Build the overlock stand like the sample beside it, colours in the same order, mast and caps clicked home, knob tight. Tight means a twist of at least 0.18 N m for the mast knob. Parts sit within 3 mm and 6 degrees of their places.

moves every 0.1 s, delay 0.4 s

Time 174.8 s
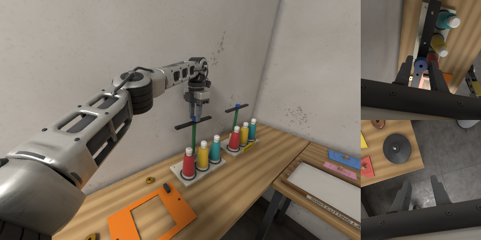C525 R697565214522597513551500414037e623536179 L520562387500600499565500424031e476519331 E535525

L500500500500560500500
L499500500500560500494
L499500500500560500500
L499500501500559500500
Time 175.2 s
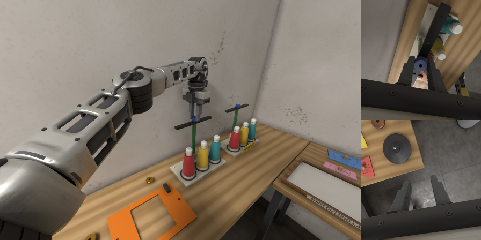C525 R697565214522597513551500414037e623536179 L520562387500600499561499421025e476518330 E535525

L499500501500559500500
L500500501500560500500
L500500501500560500500
L500500501500560500500
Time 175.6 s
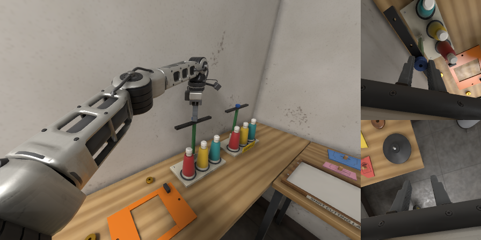C525 R697565214522597513551500414037e623536179 L520562387500600500476500403025e476519331 E535525

L500500501500560500500
L500500502500560499500
L500500502500556499500
L500500502501535500500
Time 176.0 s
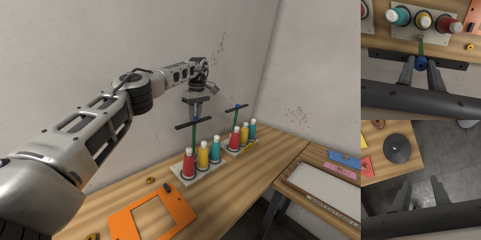C525 R697565214522597513551500414037e623536179 L520562386499600500409499458025e476519331 E535525

hold
hold
hold
L500500500500500500500
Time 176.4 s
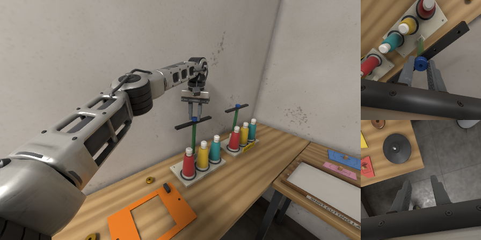C525 R697565214522597513551500414037e623536179 L520562386500600500405500532025e476520331 E535525

hold
hold
hold
L500500501501474500510
L500500501501450500507
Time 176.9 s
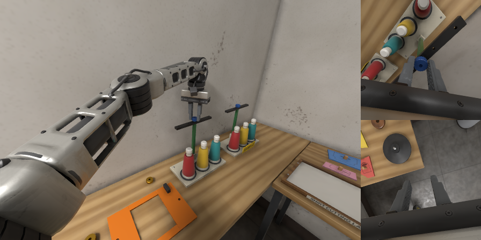C525 R697565214522597513551500414037e623536179 L520562386500600500410500543025e475520331 E535525

L500500501500441500500
L501500500500440500500
L501500500500440500500
L500500500500441500500
L500500500500440500500
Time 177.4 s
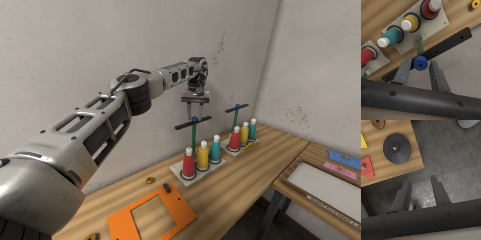C525 R697565214522597513551500414037e623536179 L519562387500600501400500508032e475520331 E535525

L500500499500440500500
L500500500500441500500
L500500500500441500500
L500500500500440500500
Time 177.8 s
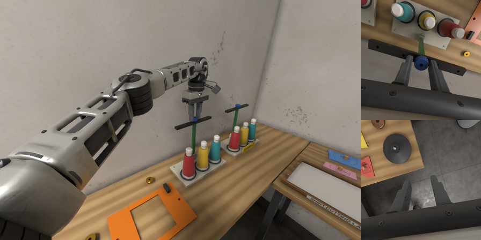C525 R697565214522597513551500414037e623536179 L520562387500600500424500435032e476520331 E535525

L500500500500440500500
L500499500500440500500
L500500500500448500488
L500500500500490500500
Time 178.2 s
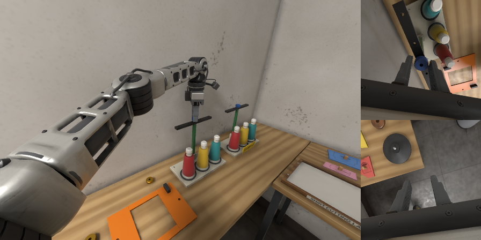C525 R697565214522597513551500414037e623536179 L520562387500600500514500401032e476520331 E535525

L500500500500535500500
L500500500500556500500
L500500500500560500500
L500500500500560500494
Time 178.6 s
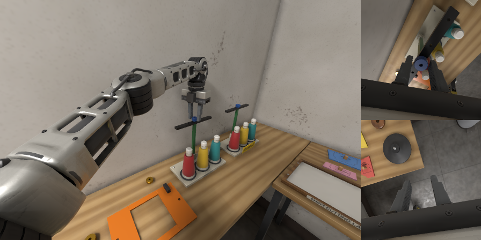C525 R697565214522597513551500414037e623536179 L520562387500600499584500446030e476520331 E535525

L500500500500560500500
L500500500500560500500
L500500500500559500500
L500500500500559500500
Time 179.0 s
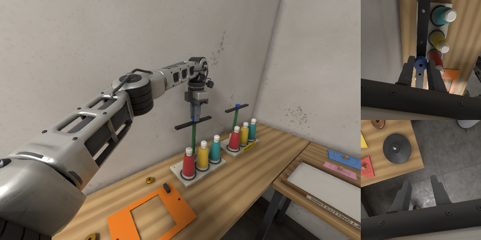C525 R697565214522597513551500414037e623536179 L520562387500600500532500405025e476520331 E535525

L500500500500560500500
L500500501500560500500
L500500501500560500500e499497499
L500500500500560500500
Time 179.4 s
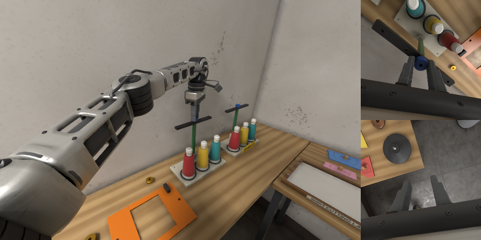C525 R697565214522597513551500414037e623536179 L520562387499600500455500411025e476520331 E535525

L500500500500552500510
L500500501500510500506
L500500500500465500500
L500500500500444500500
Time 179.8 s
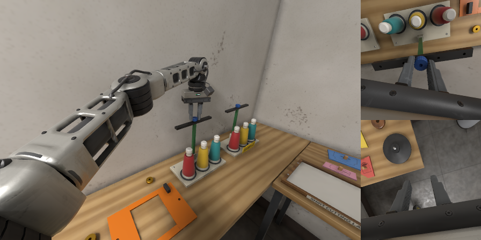C525 R697565214522597513551500414037e623536179 L520562387500600500400500490025e475520331 E535525

L500500500500441500500
L500500500500440500500
L500500500500440500500
L500500500500440500500
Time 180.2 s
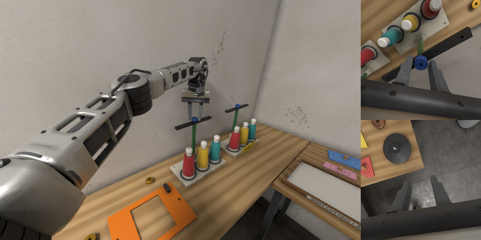C525 R697565214522597513551500414037e623536179 L520562387500600501402500518031e475520331 E535525

L500500500500440500500
L500500500500441500500
L500500500500441500500
L500500500500440500500
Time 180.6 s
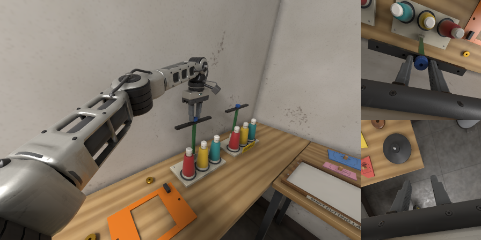C525 R697565214522597513551500414037e623536179 L520562387499600500432500427031e476520331 E535525

L500500500500440500500
L500499500500440500500
L500499500500448500489
L500500500500490500500
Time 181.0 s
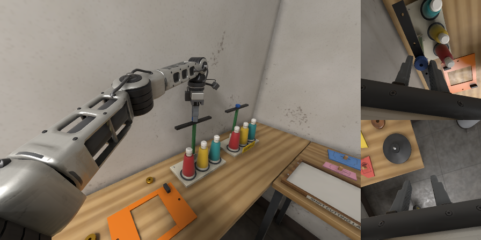C525 R697565214522597513551500414037e623536179 L520562387500600499514500401031e476520331 E535525

L500501500500535500500
L500501500500556500500
L500501500500560500500
L500500500500560500494
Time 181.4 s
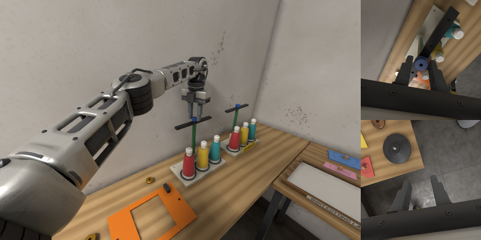C525 R697565214522597513551500414037e623536178 L520562387500600499580499439031e476520331 E535525

L500500500500560500500
L500500500500560500500
L500500500500560500500
L500500500500559500500e498497499
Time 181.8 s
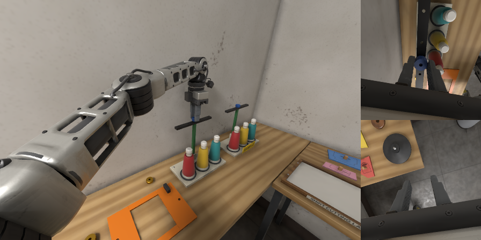C525 R697565214522597513551500414037e623536179 L520562387500600499542500409025e476520331 E535525

L500500501500559499500
L500500501500560499500
L500500500500560500500
L500500500500560500500
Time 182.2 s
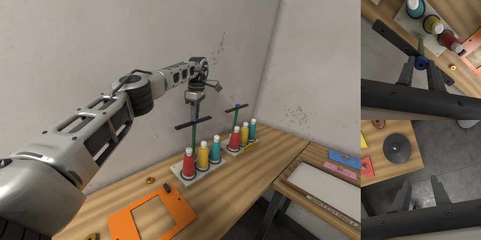C525 R697565214522597513551500414037e623536179 L520562386499600500445500416025e476520331 E535525

L500500501500552500510
L500500501500510500506
L500500500500465500500
L500500499500444500500
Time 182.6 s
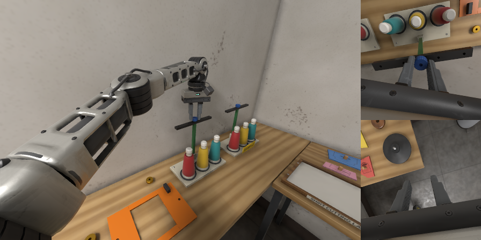C525 R697565214522597513551500414037e623536179 L520562386500600500401500490025e475520331 E535525

L500500500500441500500
L500500500500440500500
L500500500500440500500
L500500500500440500500
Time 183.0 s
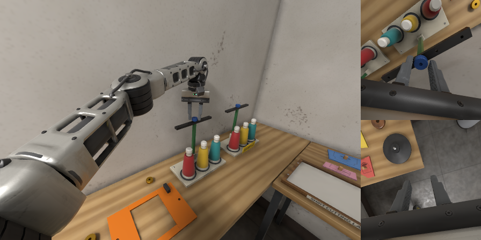C525 R697565214522597513551500414037e623536179 L520562387500600500402500518031e476520331 E535525

L500500500500440500500
L500500500500441500500
L500500500500441500500
L500500500500440500500
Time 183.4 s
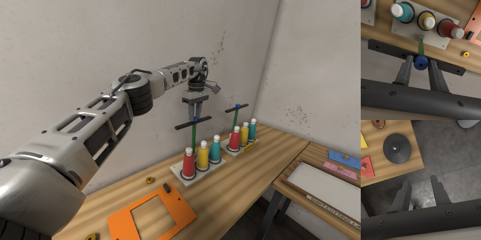C525 R697565214522597513551500414037e623536179 L520562387500600500432500427031e476520331 E535525

L500500500500440501500
L500500500500440501500
L501500500500444500500e500497499
L500500500500465500500
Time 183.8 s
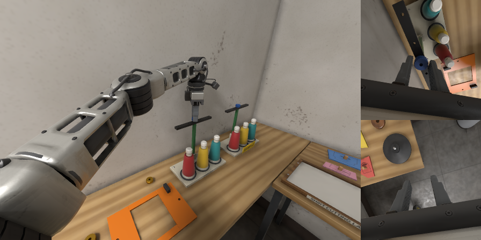C525 R697565214522597513551500414037e623536179 L520562387500600500514500401031e476520331 E535525

L500500500500488500500
hold
hold
L500500500500525500489
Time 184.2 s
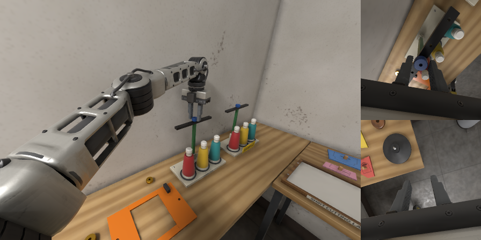C525 R697565214522597513551500414037e623536179 L520562387500600499580500440031e476519331 E535525

L500500500500550500500
L500500500500559500500
L500500500500560500500
L500500500500560500494
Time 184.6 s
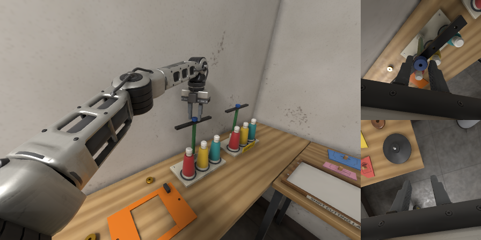C525 R697565214522597513551500414037e623536179 L520562387500600499591500458031e476519331 E535525

L500500500500560500500
L500500500500560500500
L500500500500560500500
L500500500500559500500
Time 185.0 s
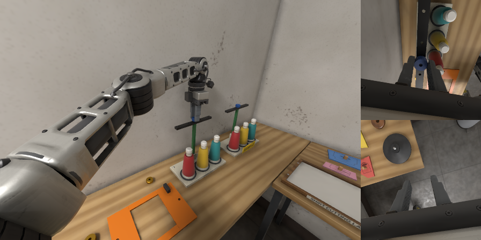C525 R697565214522597513551500414037e623536179 L520562387499600500532500405025e476520331 E535525

L500500501500559500500
L500500501500560500500
L500499501500560500500
L500499501500560500500
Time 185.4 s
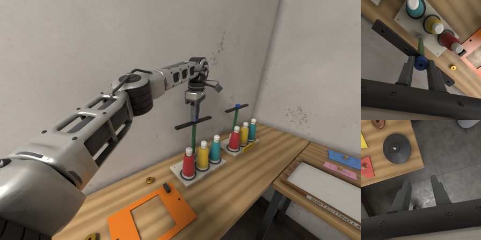C525 R697565214522597513551500414037e623536179 L520562386499600500445500416025e476520331 E535525

L500499501500552500510
L500499501500510500506
L500500500500465500500
L500500500500444500500
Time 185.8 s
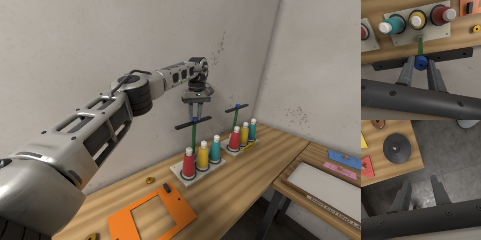C525 R697565214522597513551500414037e623536179 L520562387500600501402500479025e475520331 E535525

L500500500500440500500
L500500500500440500500e501497499
L500500499500441500500
L500500500500441500500
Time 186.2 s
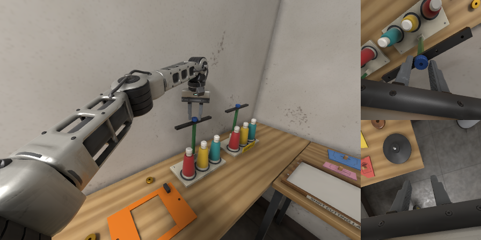C525 R697565214522597513551500414037e623536179 L520562387500600501400500507031e475521331 E535525

L500500500500440500500
L500500500500440500500
L500500500500440500500
L500500500500440500500
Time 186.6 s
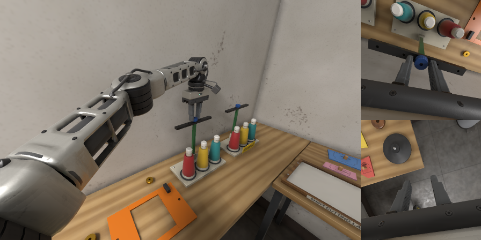C525 R697565214522597513551500414037e623536179 L520562387499600500432500427031e476520331 E535525

L500500500500440500500
L500500500500440500500
L500500500500449500489
L500500500500490500500
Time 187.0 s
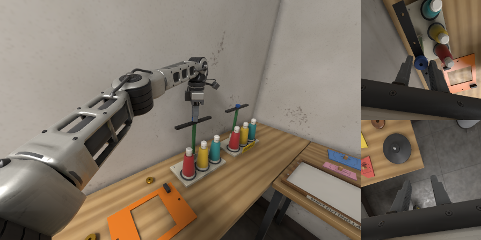C525 R697565214522597513551500414037e623536179 L520562387500600500515500401031e476520331 E535525

L500500500500535500500
L500500500500556500500
L500500500500560500500
L500500500500560500494
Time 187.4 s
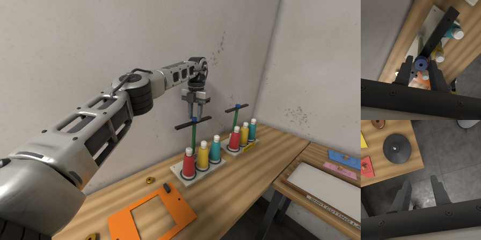C525 R697565214522597513551500414037e623536179 L520562387500600499584500446026e476520331 E535525

L500500500500560500500
L500500500500560500500
L500500500500560500500
L500500500500559500500
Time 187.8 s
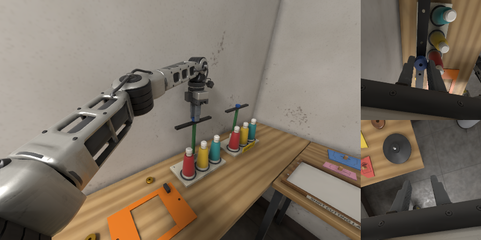C525 R697565214522597513551500414037e623536179 L520562387500600500532500405025e476520331 E535525

L500500500500559500500
L500500501500560500500e499497499
L500500501500560500500
L500500500500560500500
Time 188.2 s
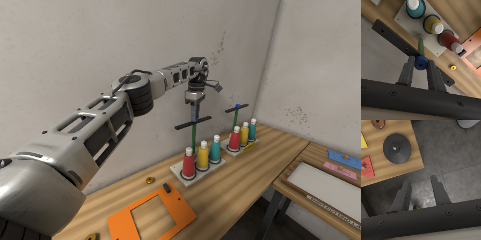C525 R697565214522597513551500414037e623536179 L520562386499600500445500416025e476520331 E535525

L500500500500552500510
L500500500500510500507
L500500500500465500500
L500500500500444500500
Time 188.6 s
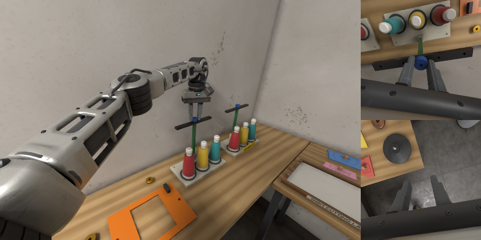C525 R697565214522597513551500414037e623536179 L520562387500600501401500490025e475520331 E535525

L500500500500441500500
L500500500500440500500
L500500500500440500500
L500500500500440500500
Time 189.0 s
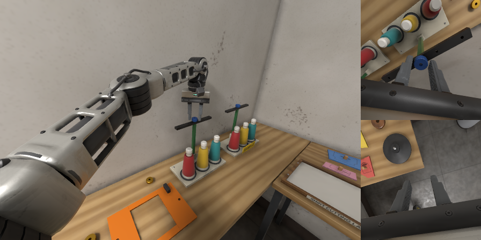C525 R697565214522597513551500414037e623536179 L520562387500600501400500507032e475520331 E535525

L500500500500440500500
L500500500500441500500
L500500500500441500500
L500500500500440500500
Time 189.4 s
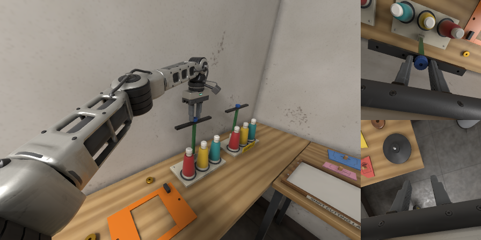C525 R697565214522597513551500414037e623536179 L520562387499600500432500427032e476520331 E535525

L500500500501440500500
L500500500501440500500
L500500500500448500488
L500500500500490500500
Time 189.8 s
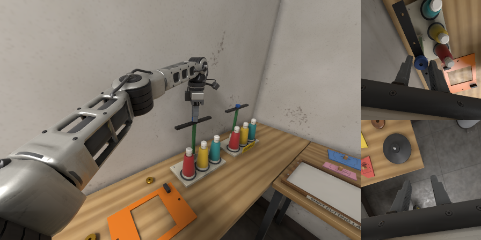C525 R697565214522597513551500414037e623536179 L520562387500600499514500401032e476520331 E535525

L500500500500535500500
L500500500500556500500
L500500500500560500494
L500500500500560500500
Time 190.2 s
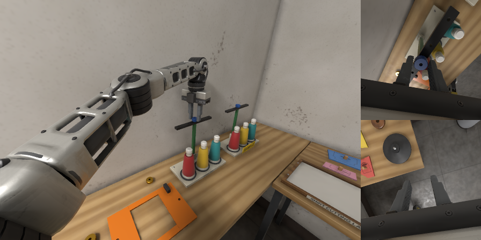C525 R697565214522597513551500414037e623536179 L520562387500600500584500446025e476520331 E535525

L500500500500559500500e501497500
L500500500500560500500
L500500500500560500500
L500499500500560500500
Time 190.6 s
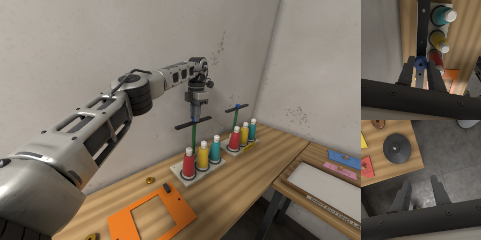C525 R697565214522597513551500414037e623536178 L520562386500600500532500405025e475520331 E535525

L500499500500560500500
L500499500500560500500
L500499500500560500500
L500499500500559500500
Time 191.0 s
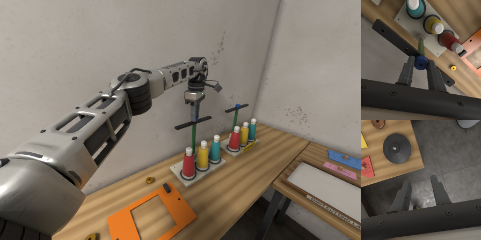C525 R697565214522597513551500414037e623536179 L520562386500600500446500416025e475520331 E535525

L500499500500555500500
L500499500500535500500
L500499500500513500500
hold
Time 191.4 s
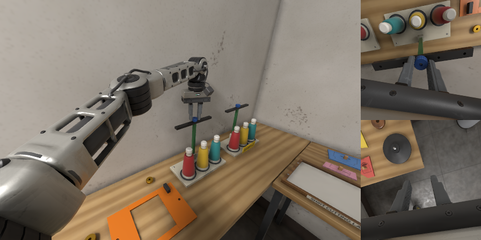C525 R697565214522597513551500414037e623536179 L520562386500600500400500490025e475520331 E535525

hold
hold
hold
hold
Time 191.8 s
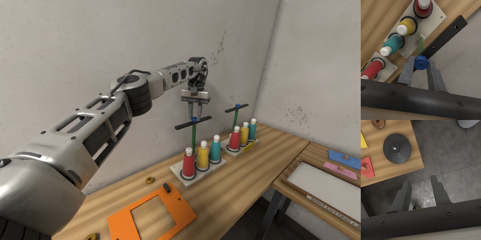C525 R697565214522597513551500414037e623536179 L520562387500600500409500542025e475520331 E535525

L500498500
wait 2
L500498500500475500510
L500498500500450500506
L500500500500441501500
L500501500500441501500
L500501500500440500500
L500500499500440500500
